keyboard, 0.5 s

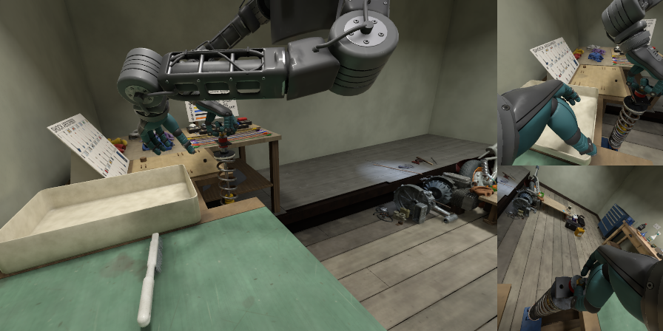R -98 179 771, 0 100 0, 99 0 -15, 12, tips 17 28 107, 17 67 108, 7 43 74, -10 40 66. L -193 150 578, 30 87 39, 79 0 -61, 91, tips 15 6 124, 21 -99 125, 4 -100 125, -13 -99 121. Base. Camera 1182, -2 35 94, 100 7 0

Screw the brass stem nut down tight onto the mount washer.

R> w3 q49 x1 thumb 1 2 0 index 0 -3 0
